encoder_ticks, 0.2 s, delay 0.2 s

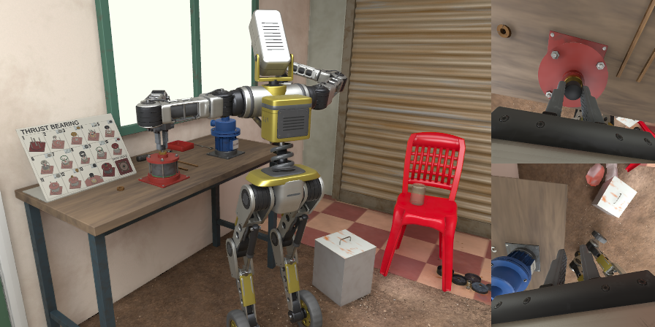R joints 101 55 -81 105 -79 105 94, 419 -250 263, 0 0 -100, -67 -75 0, 24. L joints 97 107 -94 129 -90 93 -127, 257 420 152, 0 0 -100, 50 -87 0, 26. Torso joints 400. Base. Camera -1360 750 591, 87 -39 -31, -41 -91 0
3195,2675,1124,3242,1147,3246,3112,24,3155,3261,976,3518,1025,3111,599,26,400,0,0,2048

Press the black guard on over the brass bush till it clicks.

3195,2674,1124,3241,1147,3247,3112,24,3144,3262,962,3519,1012,3091,599,15,399,0,0,2048
